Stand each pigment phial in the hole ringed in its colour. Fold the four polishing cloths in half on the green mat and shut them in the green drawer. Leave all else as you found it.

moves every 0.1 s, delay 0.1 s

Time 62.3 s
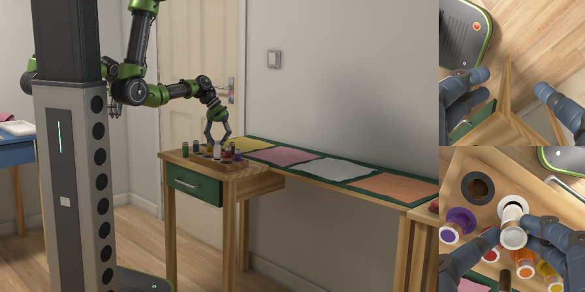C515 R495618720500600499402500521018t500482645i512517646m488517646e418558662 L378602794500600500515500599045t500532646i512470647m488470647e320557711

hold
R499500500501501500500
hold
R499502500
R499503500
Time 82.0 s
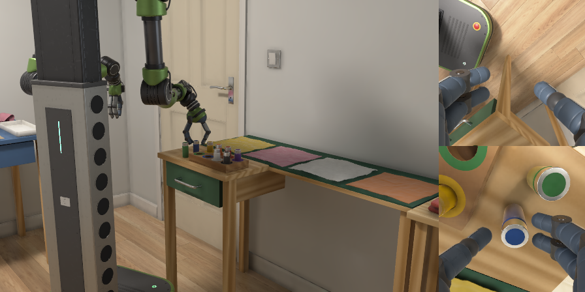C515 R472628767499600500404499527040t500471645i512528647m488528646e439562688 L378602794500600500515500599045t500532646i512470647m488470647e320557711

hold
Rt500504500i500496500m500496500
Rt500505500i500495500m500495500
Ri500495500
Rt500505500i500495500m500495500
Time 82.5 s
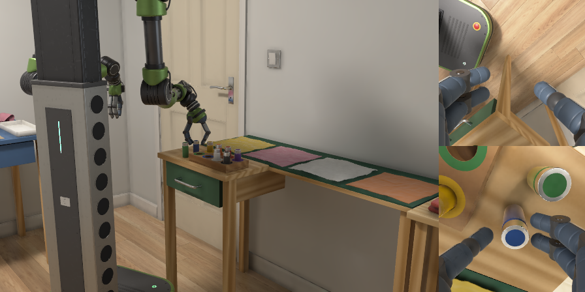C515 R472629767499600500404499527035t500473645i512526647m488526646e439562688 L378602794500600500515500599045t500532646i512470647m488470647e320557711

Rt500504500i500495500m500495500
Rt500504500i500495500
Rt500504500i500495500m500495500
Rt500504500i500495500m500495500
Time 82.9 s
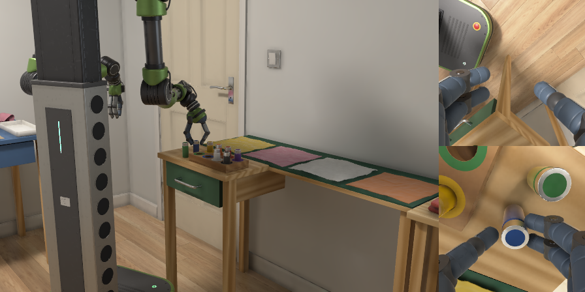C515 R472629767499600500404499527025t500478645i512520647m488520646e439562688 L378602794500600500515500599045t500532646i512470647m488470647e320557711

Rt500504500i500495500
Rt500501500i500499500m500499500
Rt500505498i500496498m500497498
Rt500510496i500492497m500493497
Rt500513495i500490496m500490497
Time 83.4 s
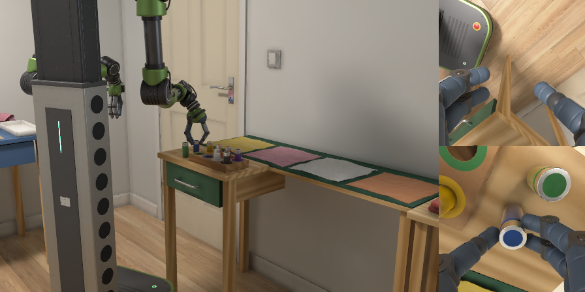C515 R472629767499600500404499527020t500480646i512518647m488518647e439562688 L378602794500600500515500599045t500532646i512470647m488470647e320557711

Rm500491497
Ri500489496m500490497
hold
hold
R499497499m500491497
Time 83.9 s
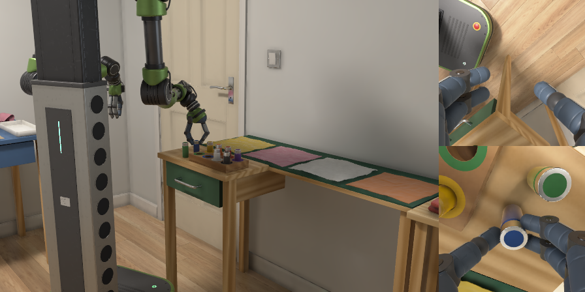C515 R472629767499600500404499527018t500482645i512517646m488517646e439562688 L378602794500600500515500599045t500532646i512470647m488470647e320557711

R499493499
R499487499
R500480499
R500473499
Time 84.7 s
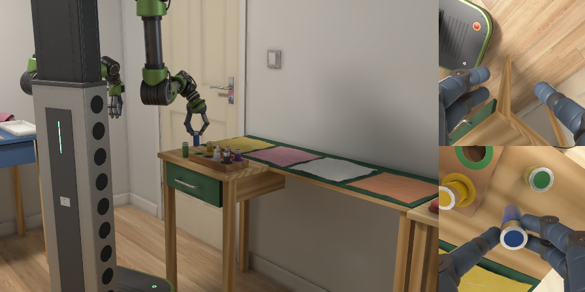C515 R472616767499600500404499527018t500482645i512517646m488517646e438562687 L378602794500600500515500599045t500532646i512470647m488470647e320557711

R505464485
R509473476500499499500
R512482468
R513491463
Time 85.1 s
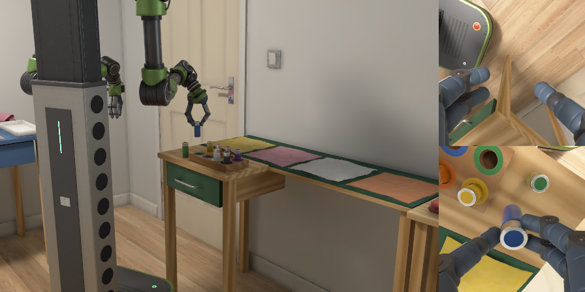C515 R473606763500600500404500527018t500482645i512517646m488517646e438563685 L378602794500600500515500599045t500532646i512470647m488470647e320557711

R514495461
R514498460
R515499460
R515500460
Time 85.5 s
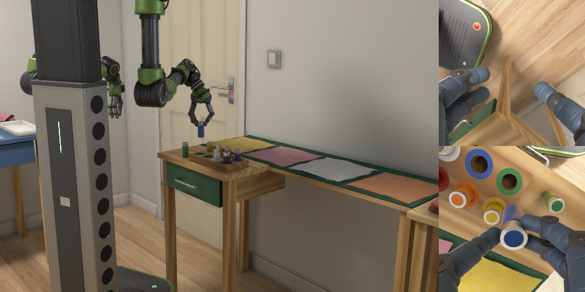C515 R478604751500600500403500526018t500482645i512517646m488517646e435562675 L378602794500600500515500599045t500532646i512470647m488470647e320557711

R515501460
R514505461
R513511464
R510520472
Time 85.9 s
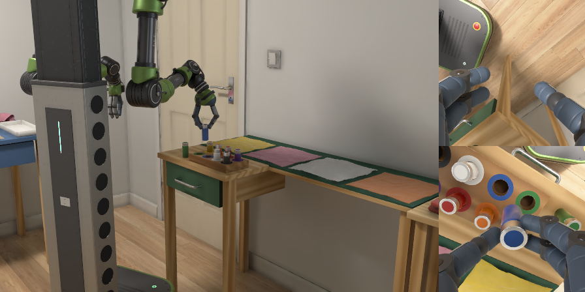C515 R483605738500600500403500526018t500482645i512517646m488517646e430561666 L378602794500600500515500599045t500532646i512470647m488470647e320557711

R507527480
R503529489
R501527495
R500521498
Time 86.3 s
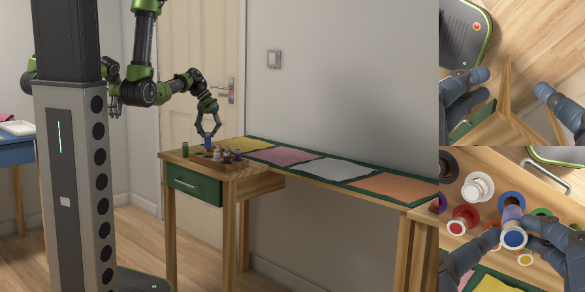C515 R485613732500600500403500526018t500482645i512517646m488517646e426560662 L378602794500600500515500599045t500532646i512470647m488470647e320557711

R500514499
R500508499
hold
hold
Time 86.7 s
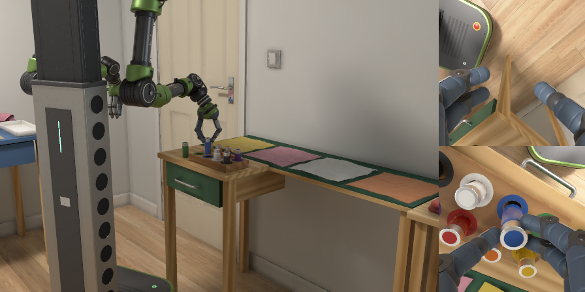C515 R485618732500600500403500526018t500482645i512517646m488517646e426560661 L378602794500600500515500599045t500532646i512470647m488470647e320557711

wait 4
R499501500
R499502500
R500504500
R500505499
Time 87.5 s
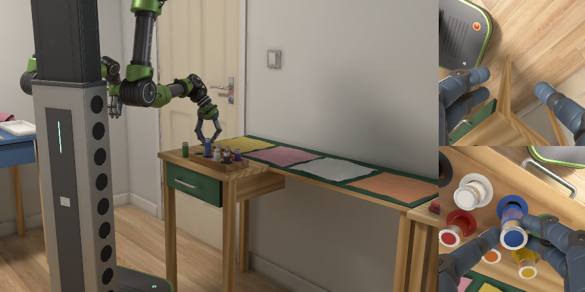C515 R485618732500600500403500526018t500482645i512517646m488517646e426560661 L378602794500600500515500599045t500532646i512470647m488470647e320557711

R500507499
R500507499
R500507500
R500507500
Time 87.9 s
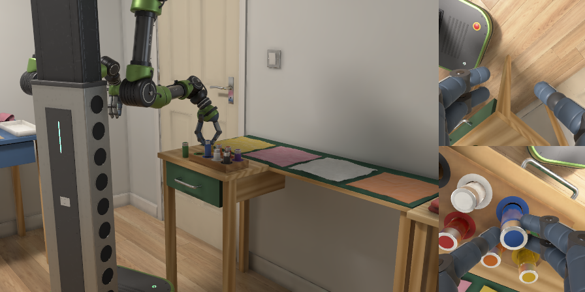C515 R485621732500600500403500526018t500482645i512517646m488517646e426560661 L378602794500600500515500599045t500532646i512470647m488470647e320557711

R499508500
R499508499
R499507499
R500507499
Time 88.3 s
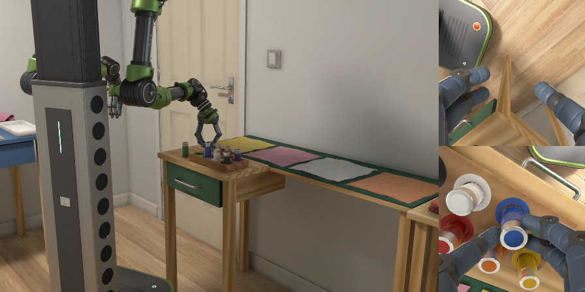C515 R485623732500600500403500526018t500482645i512517646m488517646e426560662 L378602794500600500515500599045t500532646i512470647m488470647e320557711

R500507499
R500508500
R500507500
R499507500
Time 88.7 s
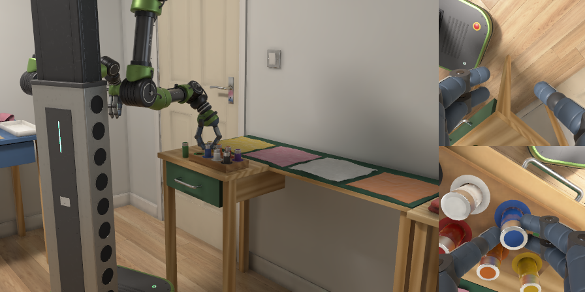C515 R485626732500600500403500526018t500482645i512517646m488517646e426560662 L378602794500600500515500599045t500532646i512470647m488470647e320557711

R499506499
hold
R500499499
hold
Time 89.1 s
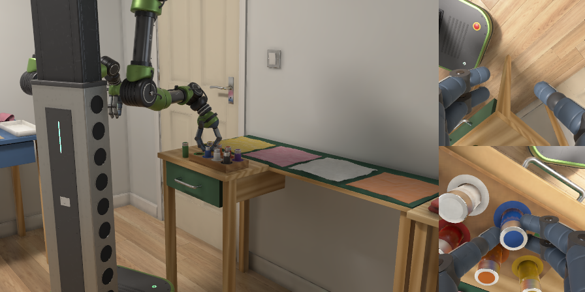C515 R485627732500600500403500526017t500482645i512517646m488517646e426560662 L378602794500600500515500599045t500532646i512470647m488470647e320557711

hold
hold
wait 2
R499500500t500507498i500493498m500493498
Rt500502499i500498499m500498499
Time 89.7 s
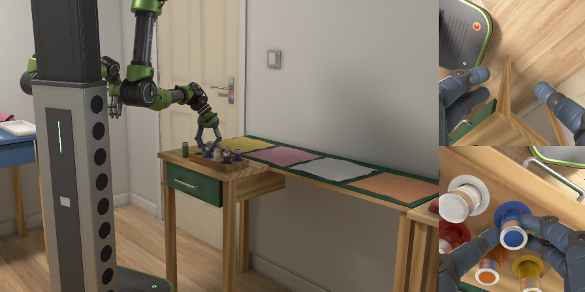C515 R485627732500600500403500526018t500482645i512517646m488517646e426560662 L378602794500600500515500599045t500532646i512470647m488470647e320557711

Rt500499500i500501500m500501500
Rt500498500i500502500m500502500
Rt500497500i500504500m500504500
Rt500496500i500505500m500505500
Rt500492500i500509500m500508500
Rt500494500i500507500
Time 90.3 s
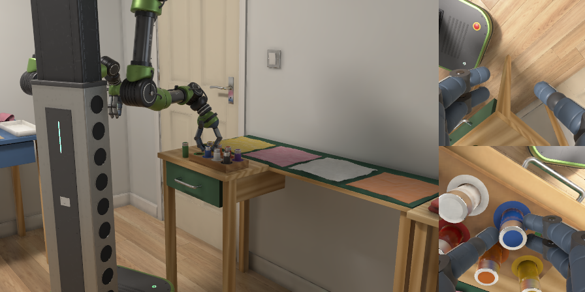C515 R485627732500600500403500526025t500478645i512520646m488520646e426560662 L378602794500600500515500599045t500532646i512470647m488470647e320557711

hold
hold
Rm500501500
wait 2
R500496499
R500492499
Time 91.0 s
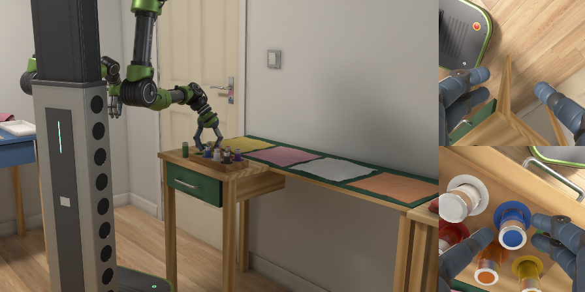C515 R485627732500600500403500526038t500472645i512527647m488527646e426560662 L378602794500600500515500599045t500532646i512470647m488470647e320557711

R500484499
R499478499t500498500i500501500m500502500
R497471503
R493468507
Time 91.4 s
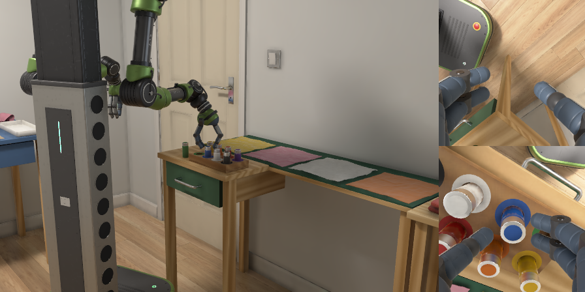C515 R485623732500600500403500526038t500472645i512527647m488527646e426560662 L378602794500600500515500599045t500532646i512470647m488470647e320557711

R485473515
R479481522
R474490527
R471496530500498500500
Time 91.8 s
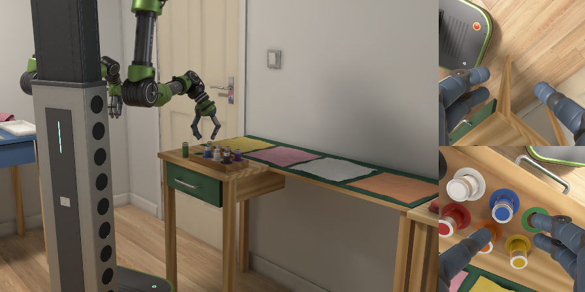C515 R482615736500600500403500526041t500470645i512528647m488529646e428560662 L378602794500600500515500599045t500532646i512470647m488470647e320557711

R470499531500496501500
R470500530500494501500
R471499531500493501500
R471500530500493500500
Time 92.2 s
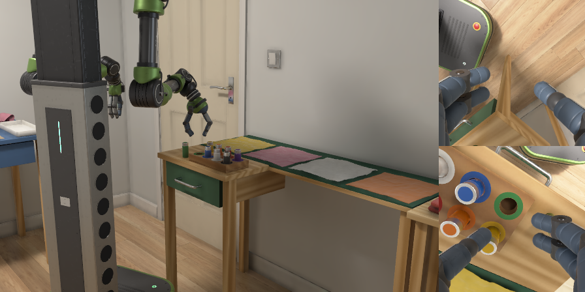C515 R473614745500600500403500523041t500470645i512528647m488529646e433561666 L378602794500600500515500599045t500532646i512470647m488470647e320557711

R471504530500492500500
R473510527500492500500
R479520521500493501500
R486528513500494501500
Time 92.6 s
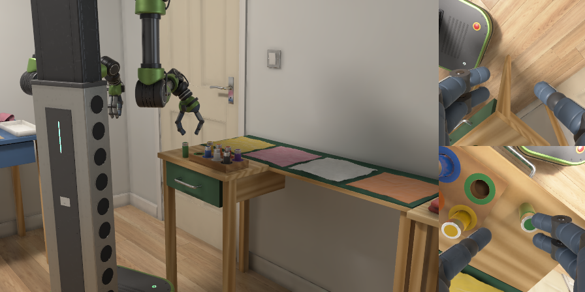C515 R464615755501600500401501515041t500470645i512528647m488529646e436562672 L378602794500600500515500599045t500532646i512470647m488470647e320557711

R492532506
R496531502
R499524500
R500517500501500500500
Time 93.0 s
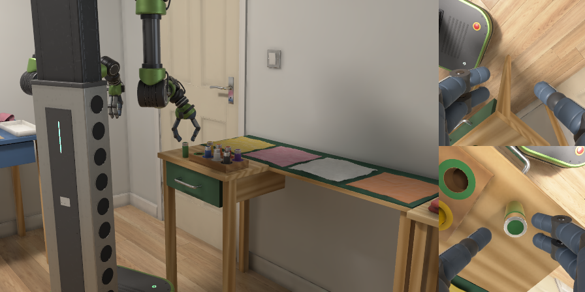C515 R460624758500600499400500510041t500470645i512528647m488529646e437562675 L378602794500600500515500599045t500532646i512470647m488470647e320557711

R500510499
hold
hold
hold
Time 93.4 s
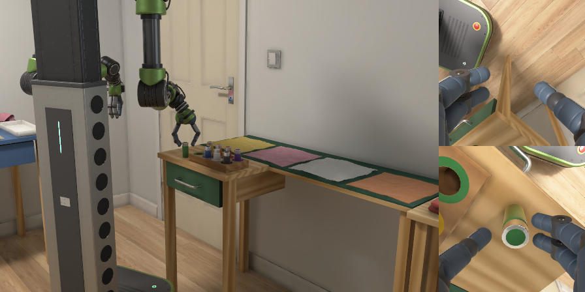C515 R460629758500600500400500510041t500470645i512528647m488529646e437562675 L378602794500600500515500599045t500532646i512470647m488470647e320557711

Rt500503500i500496500m500496500
Rt500504500i500495500
Rm500496500
Rt500504500i500495500m500496500
Rt500504500i500495500m500496500
Ri500495500m500496500
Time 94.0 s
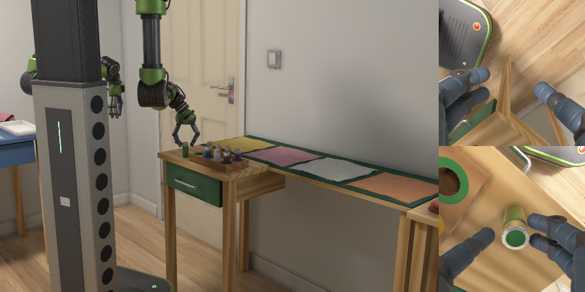C515 R460629758500600500400500510032t500474645i512523647m488525646e437562675 L378602794500600500515500599045t500532646i512470647m488470647e320557711

Rt500504500i500495500m500496500
Rt500504500i500495500m500496500
Ri500495500m500496500
Rt500504500i500495500m500496500
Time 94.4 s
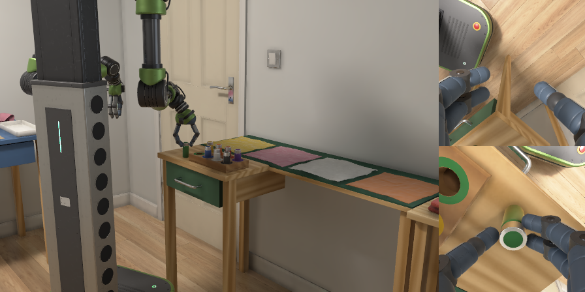C515 R460629758500600500400500510023t500479645i512518647m488520646e437562675 L378602794500600500515500599045t500532646i512470647m488470647e320557711

Rt500499500i500500499m500496500
Rt500501500i500498499m500499500
Rt500506498i500494498m500496499
Rt500512496i500491497m500493497
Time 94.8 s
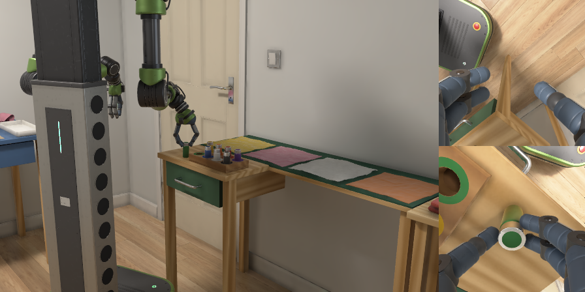C515 R460629758500600500400500510021t500479645i512516646m488518647e437562675 L378602794500600500515500599045t500532646i512470647m488470647e320557711

Rt500509497i500493498m500494498
Rt500508497
Ri500493498m500493498
hold
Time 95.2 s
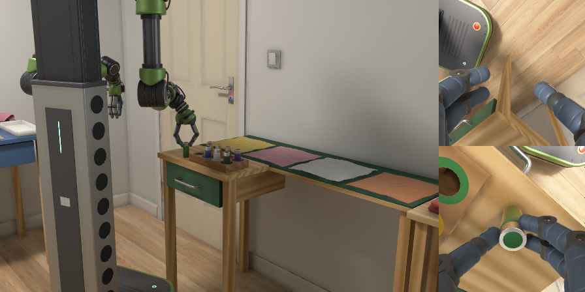C515 R460629758500600500400500510018t500481645i512515646m488518646e437562675 L378602794500600500515500599045t500532646i512470647m488470647e320557711

hold
R500494500
R500489500
R500479499
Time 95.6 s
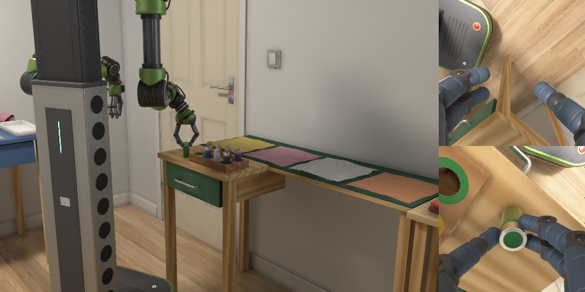C515 R460628758500600500400500510018t500481645i512515646m488518647e437562675 L378602794500600500515500599045t500532646i512470647m488470647e320557711

R500471498
R504466495
R508465490
R515472484t500508498
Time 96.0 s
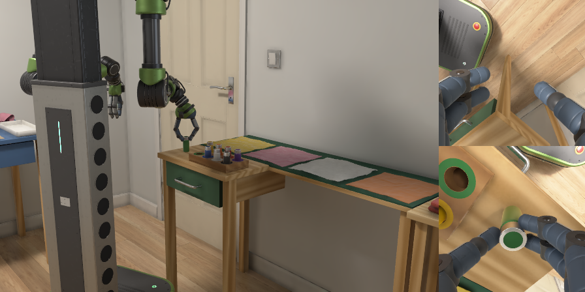C515 R460621758500600500400500510018t500481645i512515646m488518647e437562674 L378602794500600500515500599045t500532646i512470647m488470647e320557711

R521480478t500509497i500492497m500491497
R526489474t500511497i500491497
R528496472t500511496i500490497m500490496
R527503473
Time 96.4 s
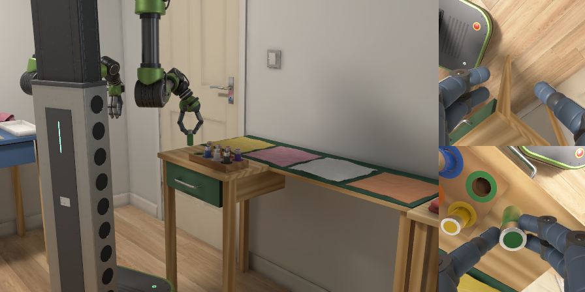C515 R466613753500600500400500510018t500481645i512515646m488517646e436562669 L378602794500600500515500599045t500532646i512470647m488470647e320557711

R524509475
R517513482
R510514488
hold
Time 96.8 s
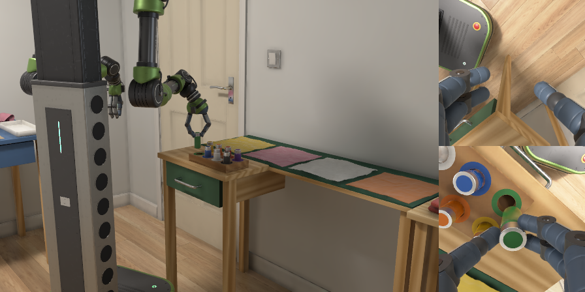C515 R474615745500600500400500510017t500481645i512515647m488517646e432561664 L378602794500600500515500599045t500532646i512470647m488470647e320557711

hold
R500502499
hold
hold
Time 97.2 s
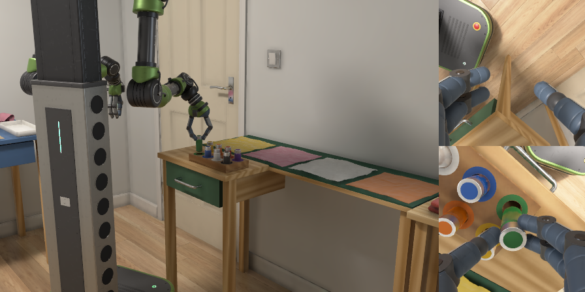C515 R475618744500600500400500510017t500481645i512515647m488517646e431560663 L378602794500600500515500599045t500532646i512470647m488470647e320557711

hold
R500499499500499500500
R500500499498499500500
R500500499496499500500
R500502499
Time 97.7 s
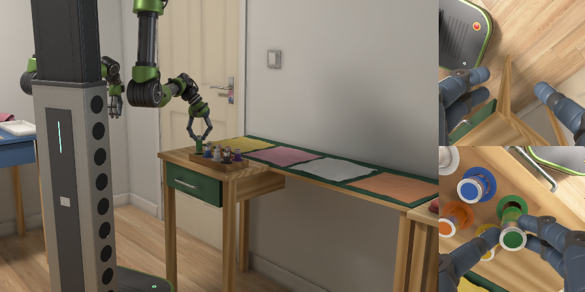C515 R475618743500600500400500509017t500481645i512515647m488517646e431560663 L378602794500600500515500599045t500532646i512470647m488470647e320557711

R500503500
R499505500
R499506500
R499506499
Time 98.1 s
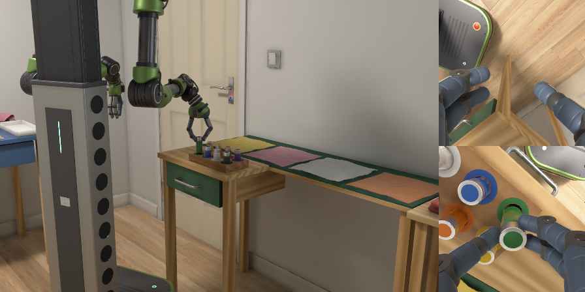C515 R475619743500600496400500509017t500481645i512515647m488517646e432561665 L378602794500600500515500599045t500532646i512470647m488470647e320557711

R500507499
R500507499
R500508500
R500507500
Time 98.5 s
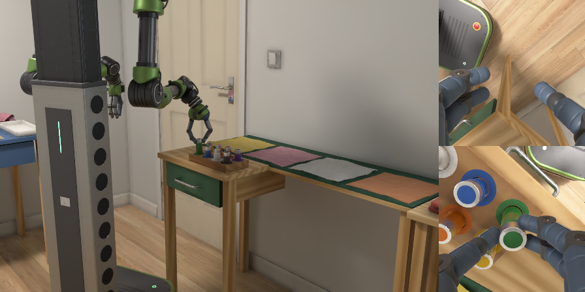C515 R475621743500600496400500509017t500481645i512515647m488517646e432561665 L378602794500600500515500599045t500532646i512470647m488470647e320557711

R500507500
R500507499
R500507499
R499507499
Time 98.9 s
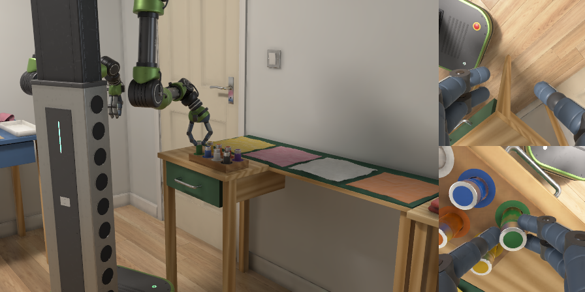C515 R475624743500600496400500509017t500481645i512515647m488517646e432561665 L378602794500600500515500599045t500532646i512470647m488470647e320557711

R499507499
R499508499
R500507500
R500505500
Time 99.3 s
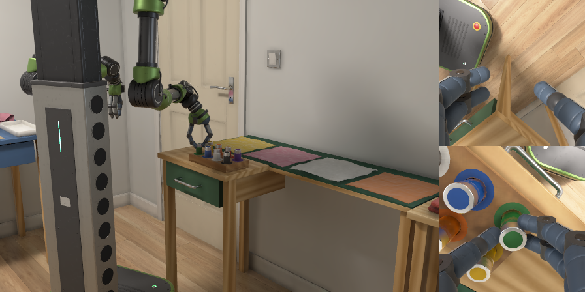C515 R475626743500600496400500509017t500481645i512515647m488517646e432561665 L378602794500600500515500599045t500532646i512470647m488470647e320557711

R500499499
hold
hold
hold
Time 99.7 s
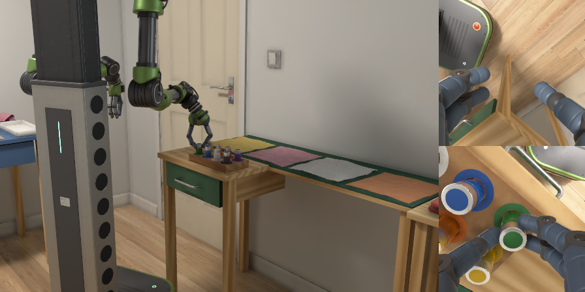C515 R475627743500600496400500509017t500481644i512514647m488517646e432561665 L378602794500600500515500599045t500532646i512470647m488470647e320557711

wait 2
R499500500t500509497i500493497m500492497
Rt500503499i500497499m500497499
Rt500499500i500501500m500501500
Rt500498500i500502500m500502500
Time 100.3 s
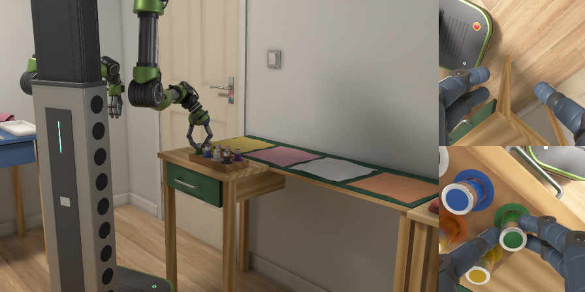C515 R475627743500600496400500509018t500481645i512515647m488518646e432561665 L378602794500600500515500599045t500532646i512470647m488470647e320557711

Rt500497500i500503500m500503500
Rt500496500i500504500m500504500
Rt500491500i500513500m500508500
Rt500493501i500511500
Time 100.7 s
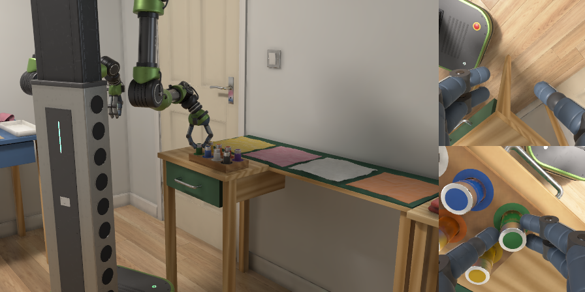C515 R475627743500600496400500509024t500478645i512517647m488520646e432561665 L378602794500600500515500599045t500532646i512470647m488470647e320557711

Ri500508500
hold
R500499499
R500496499
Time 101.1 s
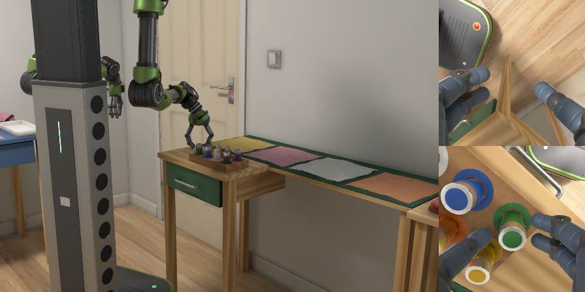C515 R475627743500600496400500509039t500471646i512528647m488527646e432561665 L378602794500600500515500599045t500532646i512470647m488470647e320557711

R500492499
R500487500
R500482500
R500479500500501500500
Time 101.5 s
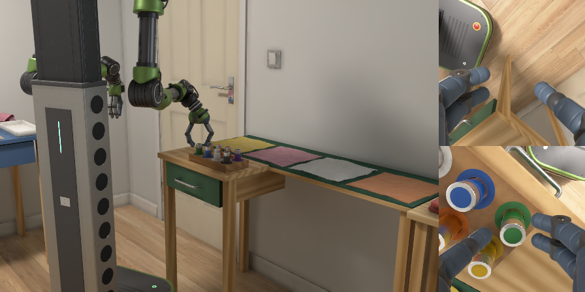C515 R475624743500600496400500509039t500471646i512528647m488527646e432561665 L378602794500600500515500599045t500532646i512470647m488470647e320557711

R499477499501503500500
R499476499502505500500
R499476499502506500500
R500479499502506500500
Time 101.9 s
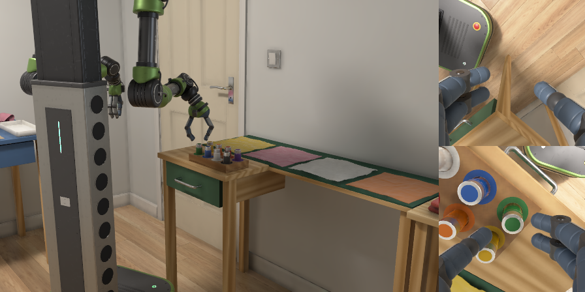C515 R475617743500600498401500512039t500471646i512528647m488527646e432561665 L378602794500600500515500599045t500532646i512470647m488470647e320557711

R500483499502505500500
R500490499502504500500
hold
hold
